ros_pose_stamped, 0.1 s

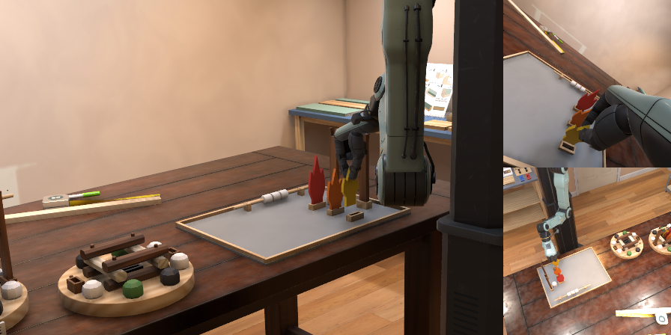R 437 -296 1047, 6 -2 -100, 97 -23 6, 0, tips 19 46 148, 22 67 150, 8 52 80, -13 50 71. Base. Camera -618 1059 1504, 70 -67 -25, -70 -71 -5
pose: {position: {x: 0.4368, y: -0.2963, z: 1.0468}, orientation: {x: 0.784, y: 0.620, z: 0.017, w: 0.028}}
gripper: {position: 0.0000}
thumb: {thumb_x: 0.0192, thumb_y: 0.0461, thumb_z: 0.1483}
index: {index_x: 0.0217, index_y: 0.0671, index_z: 0.1503}
middle: {middle_x: 0.0080, middle_y: 0.0524, middle_z: 0.0799}
ring: {ring_x: -0.0135, ring_y: 0.0495, ring_z: 0.0713}
base: {forward: 0.0000, left: 0.0000, turn_left: 0.000}

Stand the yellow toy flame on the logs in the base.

pose: {position: {x: 0.4423, y: -0.2540, z: 1.0647}, orientation: {x: 0.783, y: 0.621, z: 0.017, w: 0.026}}
thumb: {thumb_x: 0.0214, thumb_y: 0.0634, thumb_z: 0.1420}
index: {index_x: 0.0246, index_y: 0.0496, index_z: 0.1436}
middle: {middle_x: 0.0080, middle_y: 0.0522, middle_z: 0.0772}
ring: {ring_x: -0.0135, ring_y: 0.0503, ring_z: 0.0686}
